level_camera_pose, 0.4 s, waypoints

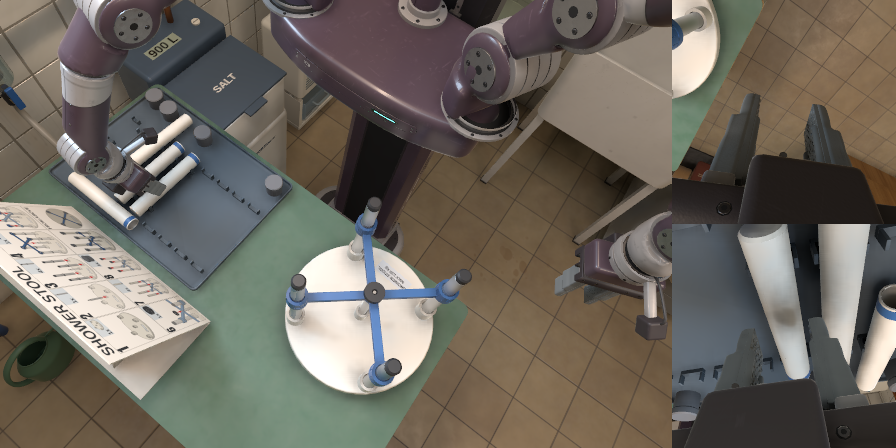R -315 898 496, 21 94 27, -80 0 60, 38. L 442 633 199, 0 100 0, 97 0 -25, 36. Base. Camera 968, 9 90 42, 99 -10 0
R421725374521594527420500560038 L611658300500600500597500475036 B500500500

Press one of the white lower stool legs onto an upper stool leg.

R421735374521594527420500560038 L611658300500600500597500475037
